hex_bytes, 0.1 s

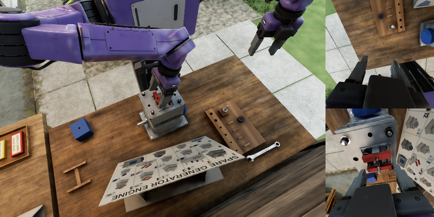R -38 489 303, -31 94 -15, 42 0 -91, 71. L 331 413 434, 0 100 0, -100 0 0, 60. Base. Camera 1539, -3 89 46, 100 4 0

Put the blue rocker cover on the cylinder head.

7BB8057B38038017DF3DF8008008008008008005C0800800800
